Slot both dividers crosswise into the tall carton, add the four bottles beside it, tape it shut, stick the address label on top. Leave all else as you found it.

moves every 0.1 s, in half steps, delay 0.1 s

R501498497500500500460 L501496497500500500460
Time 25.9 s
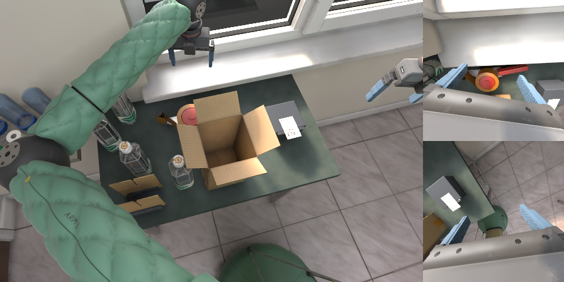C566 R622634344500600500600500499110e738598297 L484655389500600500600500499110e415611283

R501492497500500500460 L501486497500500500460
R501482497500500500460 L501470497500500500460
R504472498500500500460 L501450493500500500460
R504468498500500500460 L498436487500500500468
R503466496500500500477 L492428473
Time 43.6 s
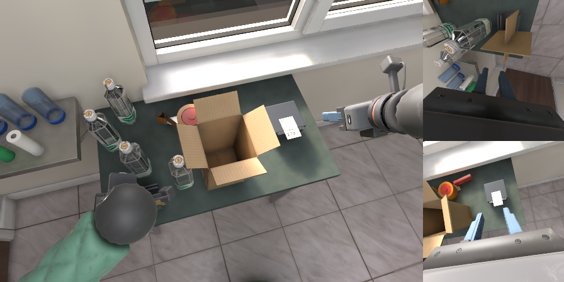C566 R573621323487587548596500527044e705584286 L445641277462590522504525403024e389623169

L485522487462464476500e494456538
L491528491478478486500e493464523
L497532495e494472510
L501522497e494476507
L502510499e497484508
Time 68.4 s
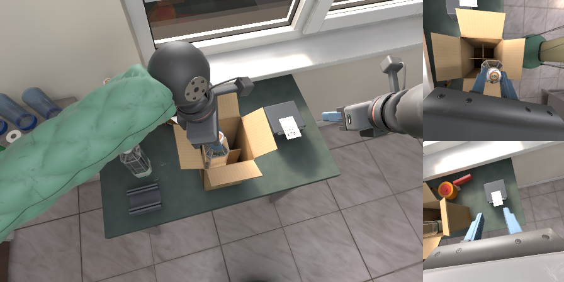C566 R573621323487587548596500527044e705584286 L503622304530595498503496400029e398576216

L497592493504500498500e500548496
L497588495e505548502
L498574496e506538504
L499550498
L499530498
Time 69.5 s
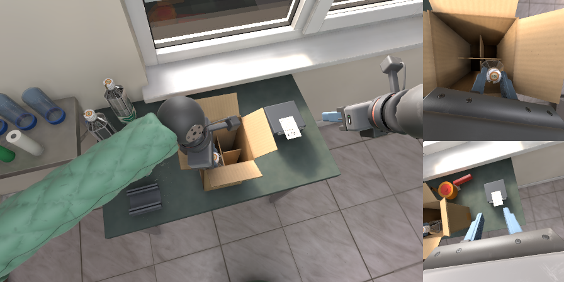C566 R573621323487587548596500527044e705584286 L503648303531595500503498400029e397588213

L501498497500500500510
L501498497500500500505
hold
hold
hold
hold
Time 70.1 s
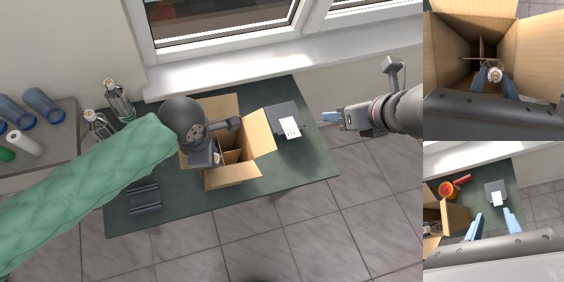C566 R573621323487587548596500527044e705584286 L503648303531595499503498400034e397588213

L499486498
L499466498
L499438498
L499412498
L480408500501500502500e500458504
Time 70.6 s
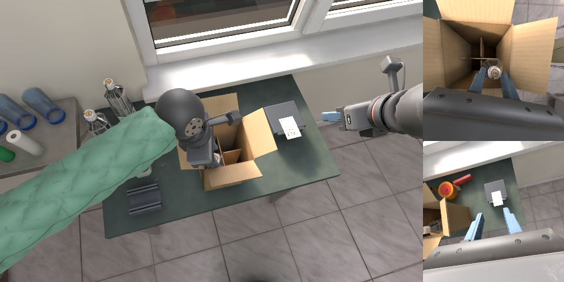C566 R573621323487587548596500527044e705584286 L503640303531595499503498400034e397586213

L451424503502502508500
L418454508502504513500
L390480510501504517500
L369498513500504520500e480486467
Re495504503 L367506514501506521500e484486472
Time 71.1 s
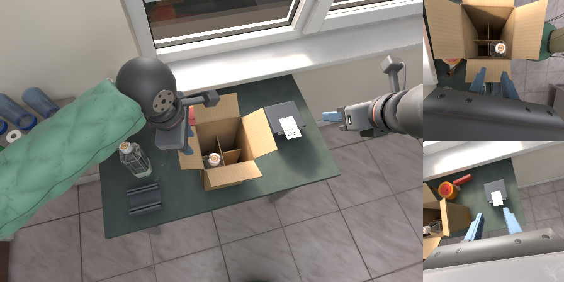C566 R573621323487587548596500527044e705584286 L484627305522598500501500400034e393578208

L365508515501506521500e485488474
L372506514501506521500
L377516512501504521500
L391514512500504520500
L420522509500504513500
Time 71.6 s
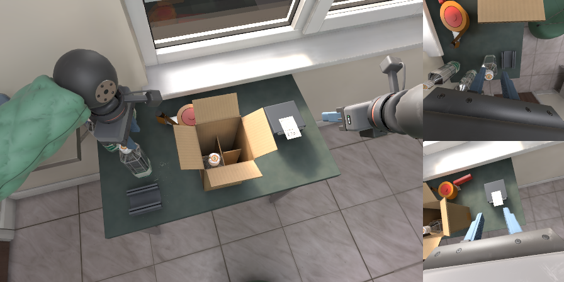C566 R573621323487587548596500527044e705585286 L451630309504600500497500400034e389574198

L460528504
L489526501e506510513
L499514498501500502500e506506513
L502502499e507502514
hold
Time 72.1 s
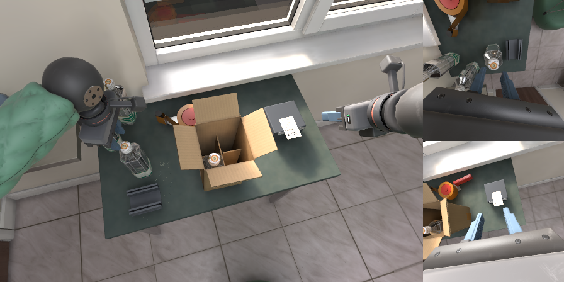C566 R573621323487587548596500527044e705584286 L443636310500600500495500400034e388576196

hold
L501498497
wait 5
L504496500
hold
hold
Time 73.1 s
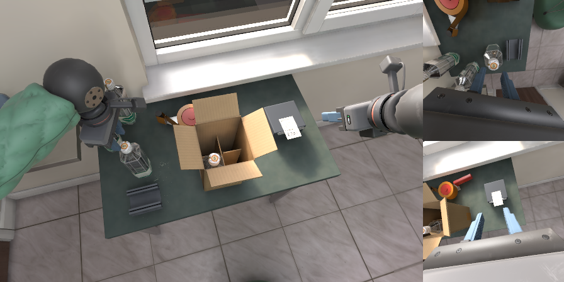C566 R573621323487587548596500527044e705584286 L443636310500600500495500400034e388576196

hold
L504514498500500500510
L505530497
L505544497
L504544498
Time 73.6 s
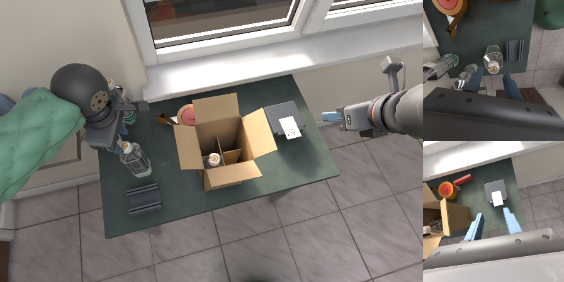C566 R573621323487587548596500527044e705584286 L444641311500600500495500400044e388577197

L502540499
L502530499
L501516497
L501506497
hold
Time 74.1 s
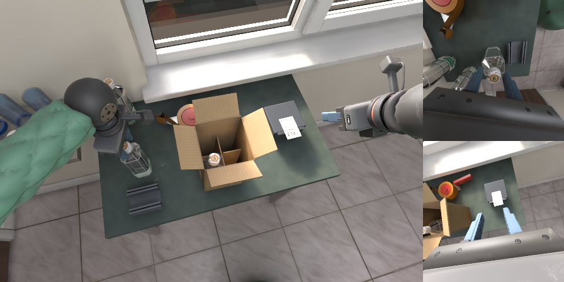C566 R573621323487587548596500527044e705584286 L444649311500600500495500400044e388581197

L502498499
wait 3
L501496497501500502460
L501496497501500502460
L501498497500500500462
hold
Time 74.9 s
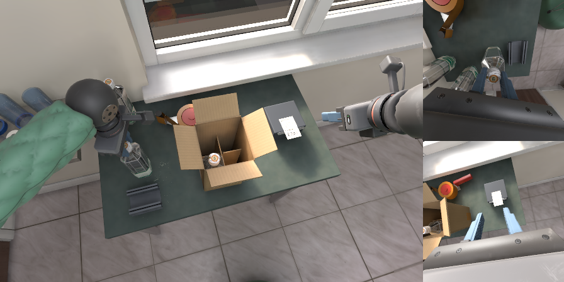C566 R573621323487587548596500527044e705584286 L444649311499600500495500400029e388581197

L501488497e507498514
L501474497e504488514
Re495506504 L502452499
L504432500
L513404500
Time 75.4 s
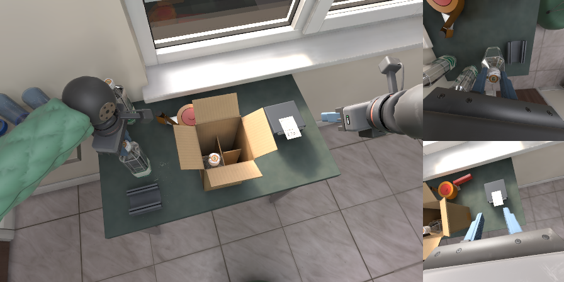C566 R573622323487587548596500527044e705585286 L444647311500600500495500400028e388579197

L526396499
L538384502500502500500
L545378505500504500500
L545378505500504500500e520458537
L545374505e524450542
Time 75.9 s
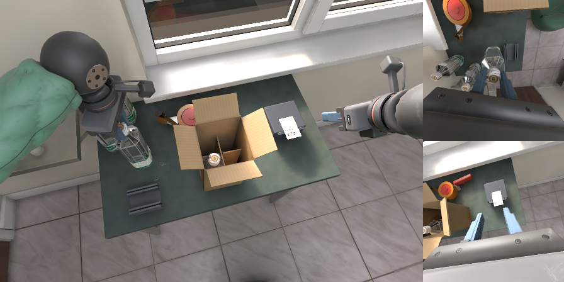C566 R573621323487587548596500527044e706584286 L450621311500600500494500400028e389570200

L544376504500502500500e527450543
L546372503500504500500e530450544
L553376504e534452548
L563382506500504500500e539452554
L579404507500504500500e544458561
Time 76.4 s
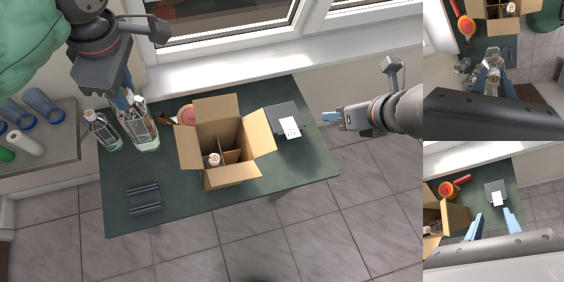C566 R573621323487587548596500527044e705584286 L462590313500600500491500400028e395557207

L598426511500504500500e550468567
L616454511e558476576
L624478514500504500500e561484577
L616496511e559496574
L595512508e551502562
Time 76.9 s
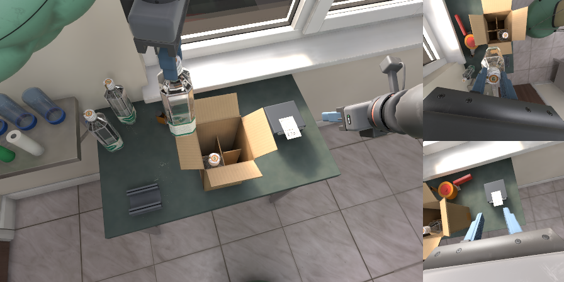C566 R573621323487587548596500527044e705584286 L487575316499600500488500401028e406547223

L562524504
L527528501502502499500
L505524497
L496514497
L498502496
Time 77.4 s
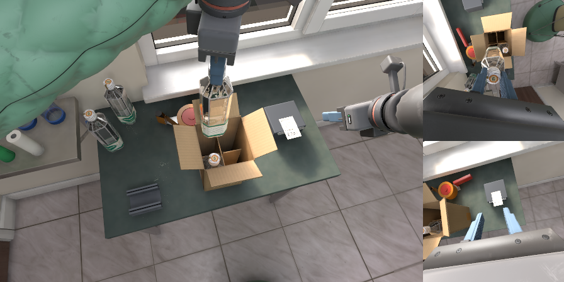C566 R573621323487587548596500527044e705584286 L501581318500600500486500401028e412549230

hold
hold
hold
hold
hold
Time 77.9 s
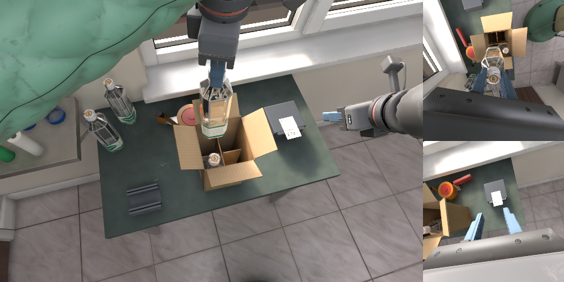C566 R574621323487587548596500527044e706584286 L502582318500600500486500401028e413550231

hold
hold
L496494495
hold
L496494495
hold
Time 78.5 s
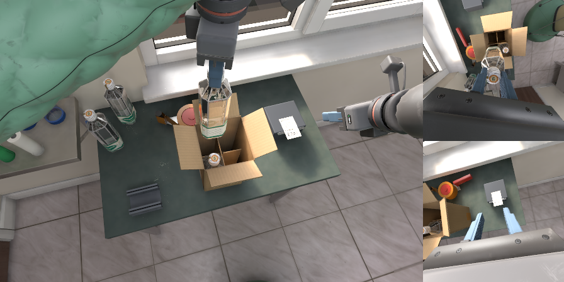C566 R573621323487587548596500527044e706584286 L501582318500600500486500401028e412550230

hold
L501516493501498502500
L502540490504498505500
L502564490505498506500e498530505
L501572493505498506500e498530505
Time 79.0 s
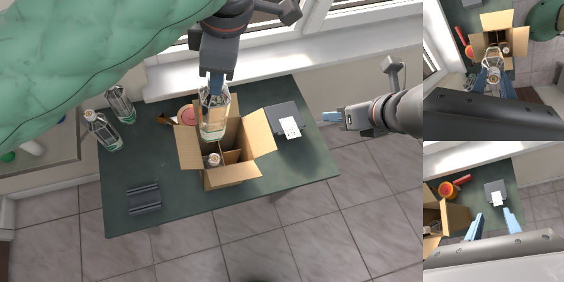C566 R574621323487587548596500527044e706584286 L501588317497600502487502401028e412551230

L500570496505500506500e502532510
L498566496505500506500e502534510
L498560496e502534508
L496554497e505532511
L495558498500500500500e501534506
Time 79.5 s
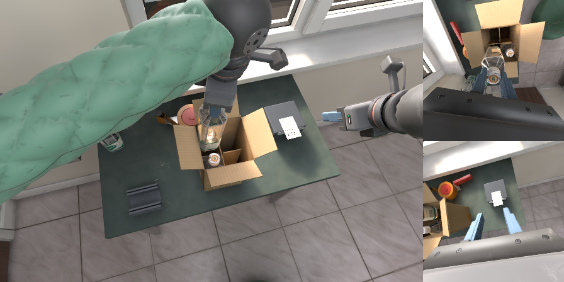C566 R573621323487587548596500527044e706584286 L502607317493600505488504401028e410558230

L493562499499500498500
L490574502498500496500
L488582503498500496500
L490592502498500496500e503556507
L493594499e506550508
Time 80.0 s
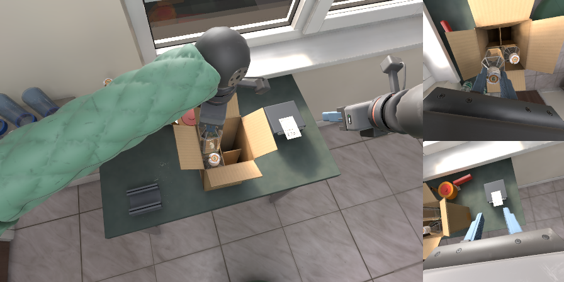C566 R573621323487587548596500527044e705584286 L500627318496600503488503401028e409568230

Re495506504 L495588498500500500500e509546509
L496574497e509542509
L497548499
L498530496
L498512496
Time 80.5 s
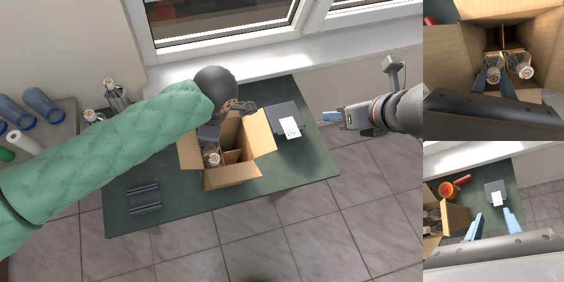C566 R573621323487587548596500527044e706583286 L499647318497600502488502401028e409579230

L498500496
hold
hold
L499496498500500500500
hold
hold
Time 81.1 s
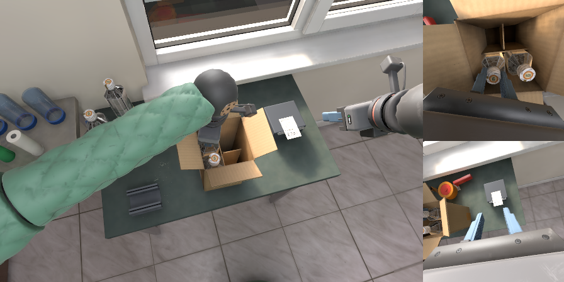C566 R573621323487587548596500527044e706584286 L499648318497600503488503401028e409580230

L498494496
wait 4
L499494498500500500510
L499498498500500500506
hold
L498488496
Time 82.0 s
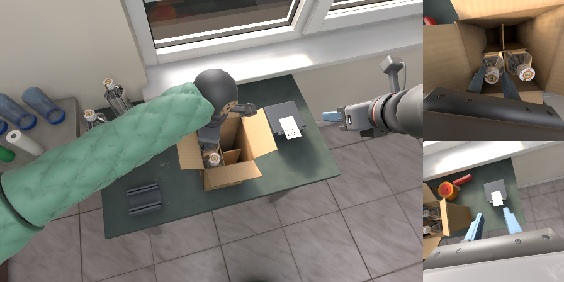C566 R573621323487587548596500527044e706583286 L499647318497600503488503401034e409580230

L498468496498500501500
L496438497
L494414496
L472410502e495462494
L442428508500498500500
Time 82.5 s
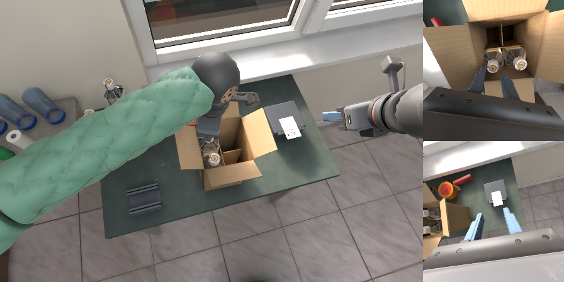C566 R573621323487587548596500527044e706584286 L498635318497600502488502401034e409575229

L408462515499496498500
L385486519499496498500
L373500522499496498500e470508461
L373502522e477504466
L371502521500496500500e479504470
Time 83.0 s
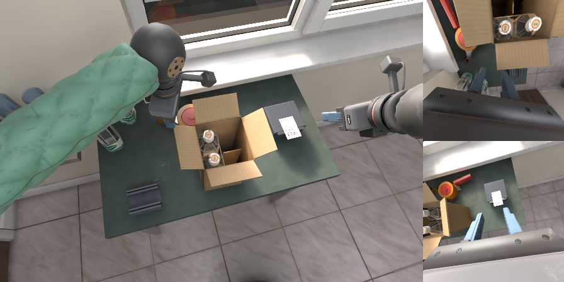C566 R573621323487587548596500527044e705583286 L473628323498600501491501400034e401571220

L374502520500496500500e482514475
Re495490504 L373500522500496500500e487508482
L374506520500496500500e492510488
Re495516504 L375506522498496501500e496512495
L376498523499496498500e499506498
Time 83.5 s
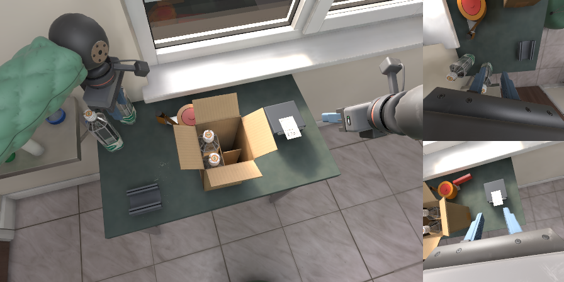C566 R573621323487587548596500527044e706583286 L440630329499600501494501400034e395572210

L386506521e503512507
L398510518500496500500e506512508
L430518511
L462526505
L489524501
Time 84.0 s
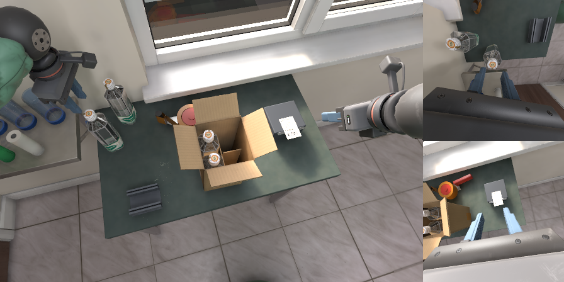C566 R573621323487587548596500527044e706584286 L415633334500600500497500400034e393573208

L500514500
hold
L504498498
hold
hold
hold
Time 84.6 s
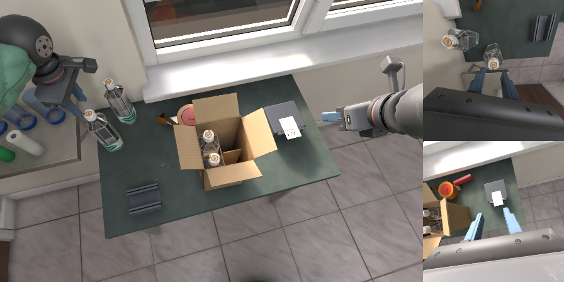C566 R573621323487587548596500527044e706584286 L414636334500600500497500400034e393575208

hold
L504496498
L506496499
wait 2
L502496499
hold
L502502499500500500510
L503516496
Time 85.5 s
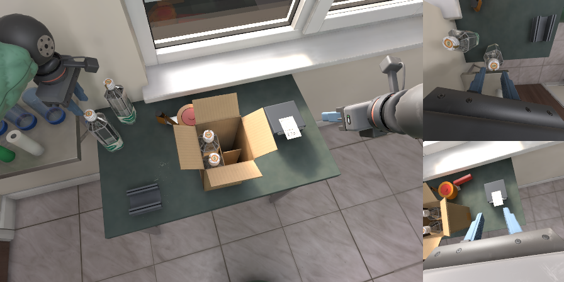C566 R573621323487587548596500527044e706584286 L415636334500600500497500400034e394575208

L503530496
L504542498
L504544498
L504538498e513516523
L501526497
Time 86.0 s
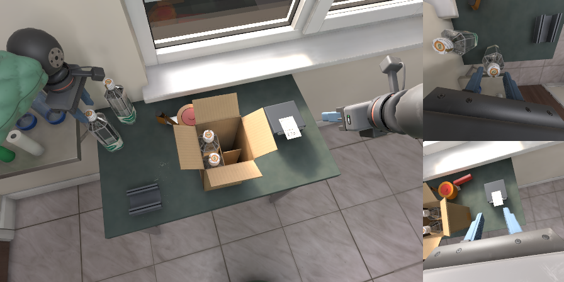C566 R573621323487587548596500527044e706584286 L415645334500600500497500400044e394579209

L501512497
L501504497
hold
hold
hold
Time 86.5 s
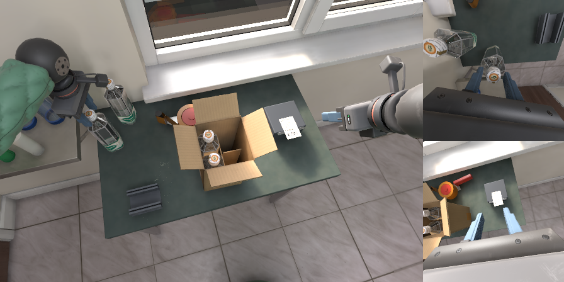C566 R573621323487587548596500527044e705584286 L415649334500600500497500400044e394580209

L502496499500500500460
L501496497500500500460
L501496497500500500464
hold
L501492497
L501476497
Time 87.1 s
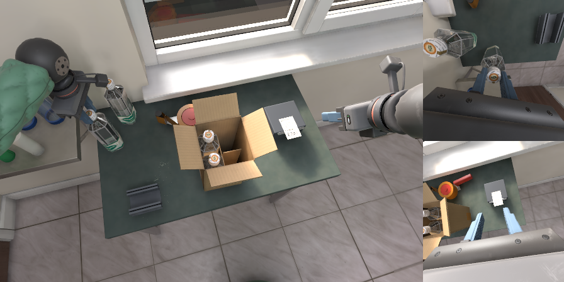C566 R573621323487587548596500527044e705584286 L415649334500600500497500400029e394580209

L504454498
L508428498
L519410493500502500500
L541394487500506500500e509464514
L563386483500508500500e510460517
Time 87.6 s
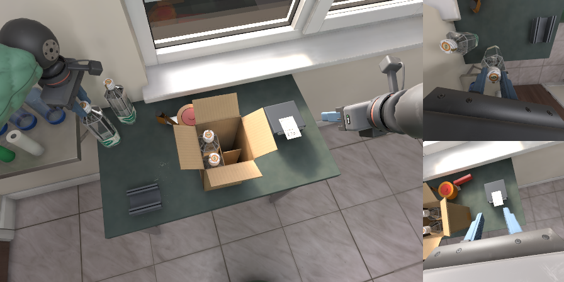C566 R573621323487587548596500527044e706584286 L417636334500600500496500400029e394576208

L575382480500508500500e512454516
L575384480500508500500
L575380480500508500500
L575382480500508500500
L576380479499508498500e523452529
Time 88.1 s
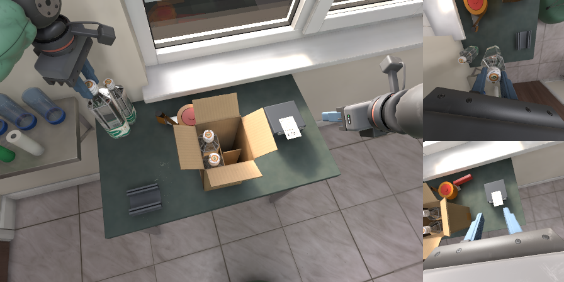C566 R573621323487587548596500527044e705585286 L435607329499600500489500401029e394565208

L578384478499508498500
L586390475500510500500
L597402472500510500500
L605422470500510500500e532466540
L618438468500508500500e537466545
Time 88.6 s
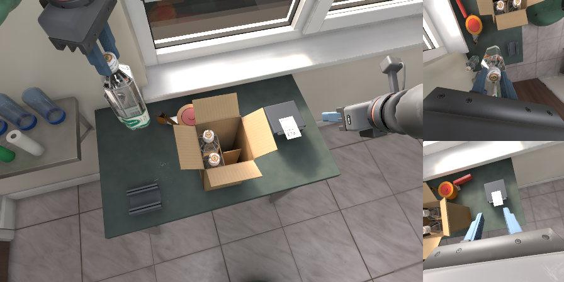C566 R573621323487587548596500527044e705584286 L456581323500600500481500402029e398553212

L625462465500508500500e538476546
L632478462499510498500e539488550
L632490462499510498500e540494552
L631494462499508498500e544494555
L629496463500508500500e550492558
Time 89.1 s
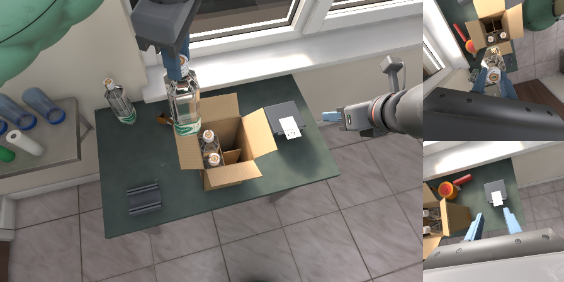C566 R573621323487587548596500527044e705584286 L489575315499600500473500404029e406546221

L624498463500508500500e552494557
L611508467500508500500e547500553
L581518475e538508544
L543528484499502498500e520520528
L515530490e507522514
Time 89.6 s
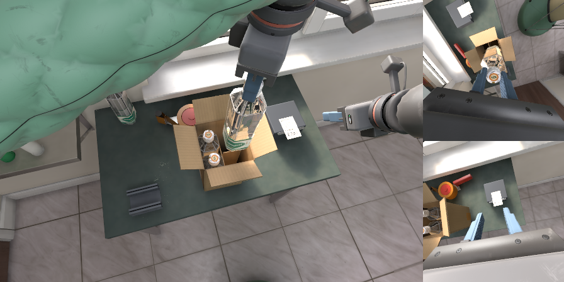C566 R574621323487587548596500527044e705584286 L516578308499600500467500405029e416544232

L498520496
L496504497
hold
L503494496
hold
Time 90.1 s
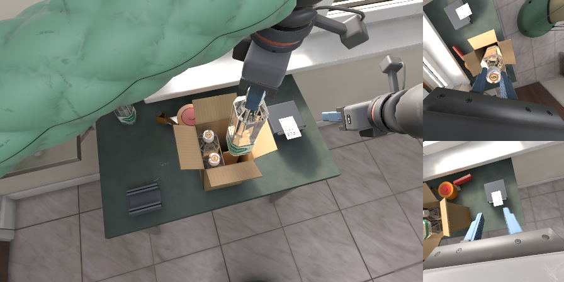C566 R573621323487587548596500527044e705584286 L517583308500600500467500406029e416546234

hold
hold
hold
hold
L497494495
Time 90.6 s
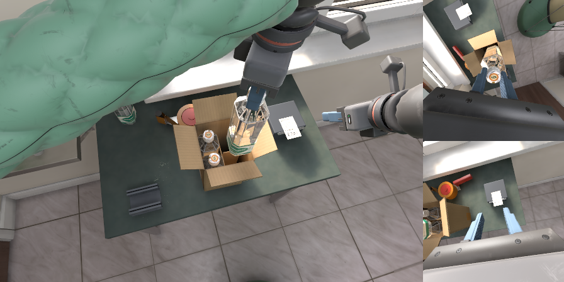C566 R573621323487587548596500527044e705584286 L517583308500600500467500406029e417546234

L495494494
hold
hold
hold
L495516498499500498500
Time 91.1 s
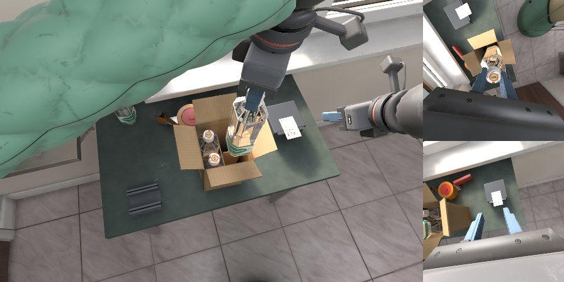C566 R573621323487587548596500527044e705584286 L517583307500600500467500406029e416546233

L491538500498498496500
L489562501497498493500
L491570500496498491500e490552502
L496572497496498491500e493550503
L500566496e495544504
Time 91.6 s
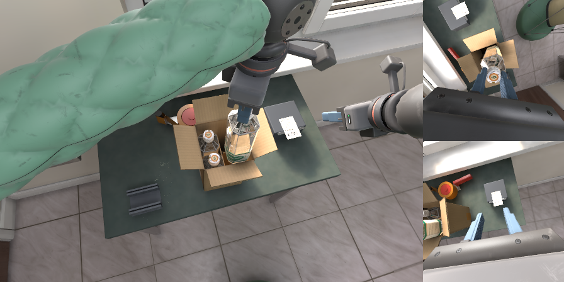C566 R573621323487587548596500527044e705584286 L515597308505600497468499405029e413554233

L502558495498500496500e499544507
L500554496e502540508
L502556495500500500500e504534509
L504562494502500504500e508530512
L506572490502500504500e509540514
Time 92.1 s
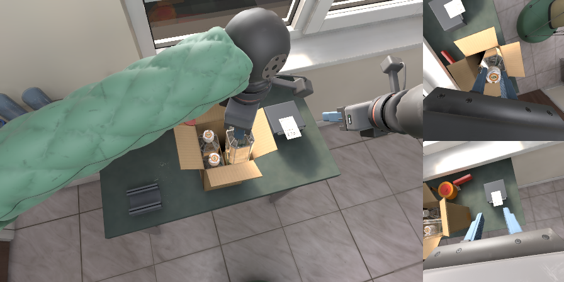C566 R573621323487587548596500527044e706584286 L516613308506600497469499405029e412563233

L506582490503500505500e509544514
L505592491e508550512
L502596495501500502500e510554513
L501584497e510546511
L500572496500500500500
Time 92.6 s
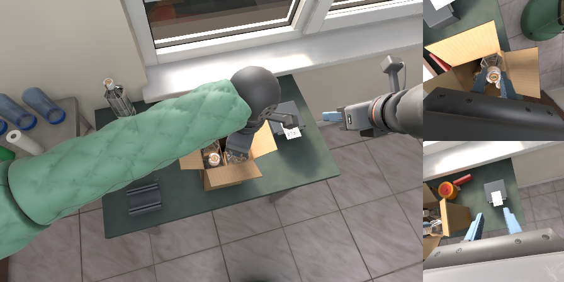C566 R573621323487587548596500527044e705584286 L517637307503600498469499405029e413573234

L500552496
L500528496
L498510496
hold
hold
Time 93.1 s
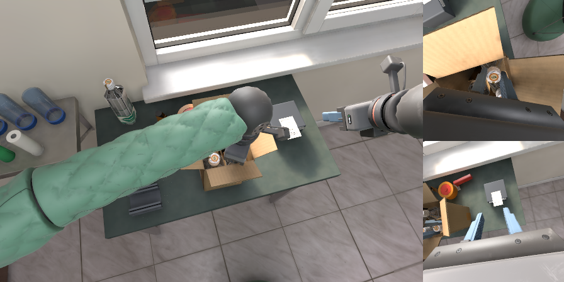C566 R573621323487587548596500527044e705584286 L517648306503600499469500405029e413579235

hold
L498500496500500500510
L498500496500500500506
hold
hold
hold
